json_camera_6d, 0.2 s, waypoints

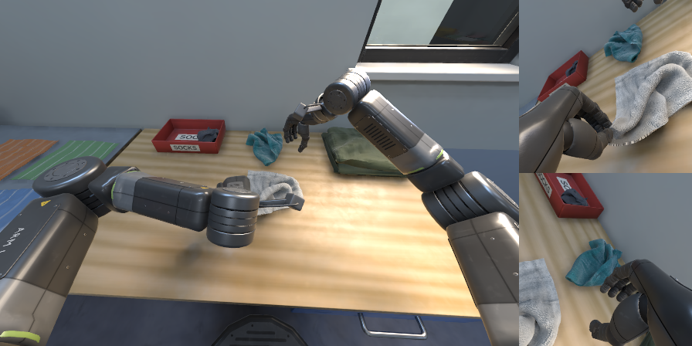R 114 -95 560, -1 69 73, -50 -63 59, 43, tips 15 18 124, 21 75 125, 4 76 125, -12 76 122, -28 77 109. L -43 85 468, -2 57 82, 15 81 -56, 0, tips 15 -46 121, 17 -58 126, 3 -55 125, -12 -49 122, -28 -52 109. Base. Head 1 36. Camera 1270, 0 -70 -71
{"right": {"position": [0.114, -0.095, 0.560], "rotation": [-0.865, 0.362, -0.348, -0.502, -0.632, 0.590], "gripper": 0.043, "thumb": [0.015, 0.018, 0.124], "index": [0.021, 0.075, 0.125], "middle": [0.004, 0.076, 0.125], "ring": [-0.012, 0.076, 0.122], "little": [-0.028, 0.077, 0.109]}, "left": {"position": [-0.043, 0.085, 0.468], "rotation": [0.988, -0.112, 0.107, 0.153, 0.811, -0.564], "gripper": 0.000, "thumb": [0.015, -0.046, 0.121], "index": [0.017, -0.058, 0.126], "middle": [0.003, -0.055, 0.125], "ring": [-0.012, -0.049, 0.122], "little": [-0.028, -0.052, 0.109]}, "base": [0.000, 0.000, 0.000], "head": [0.019, 0.629]}

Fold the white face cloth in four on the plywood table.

{"right": {"position": [0.089, -0.086, 0.567], "rotation": [-0.777, 0.452, -0.439, -0.629, -0.569, 0.529], "gripper": 0.033, "thumb": [0.015, 0.023, 0.124], "index": [0.021, 0.072, 0.125], "middle": [0.004, 0.075, 0.126], "ring": [-0.012, 0.075, 0.122], "little": [-0.028, 0.077, 0.109]}, "left": {"position": [-0.043, 0.085, 0.467], "rotation": [0.988, -0.113, 0.106, 0.154, 0.812, -0.563], "gripper": 0.000, "thumb": [0.019, -0.070, 0.108], "index": [0.020, -0.037, 0.117], "middle": [0.004, -0.046, 0.120], "ring": [-0.012, -0.049, 0.122], "little": [-0.027, -0.052, 0.109]}, "base": [0.000, 0.000, 0.000], "head": [0.019, 0.629]}
